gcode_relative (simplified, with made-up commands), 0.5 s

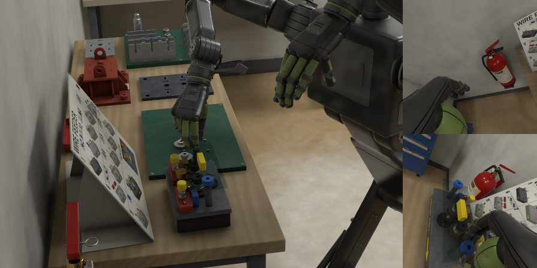R 407 -184 996, 1 -2 -100, 81 58 0, 19, tips 16 30 124, 24 63 125, 6 65 126, -10 43 56, -22 42 51. L 403 211 1278, 0 0 -100, -100 0 0, 96, tips 15 12 123, 21 -106 124, 4 -106 125, -13 -107 122, -28 -104 102. Base. Camera 1109 1028 1766, -45 -76 -47, -85 53 -4

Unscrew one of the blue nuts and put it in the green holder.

T1 G91 G1 X1.4 Y0.2 Z-0.3 A-0.3 B0.2 C-40.3 S28.2
T1 M100 (thumb) 0.9 -10.1 1.2
T1 M100 (index) 0.3 7.4 0.3
T1 M100 (middle) 0.3 7.9 1.2
T2 G91 G1 X0.2 Y-0.8 Z0.0
